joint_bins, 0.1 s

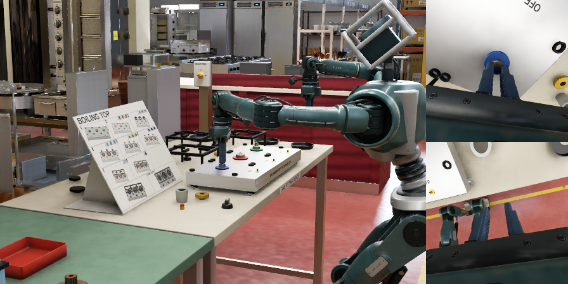R joints 140 71 -124 110 -72 99 36, 384 -362 1010, -1 -1 -100, 0 -100 1, 27. L joints 94 31 -91 76 -87 92 -120, 551 177 910, 0 0 -100, -27 96 0, 13. Torso joints 313. Base. Camera -252 2116 1362, 39 -90 -18, -92 -40 0

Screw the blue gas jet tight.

128 128 128 128 128 128 128 62 128 128 128 128 128 128 114 20 128 128 128 128
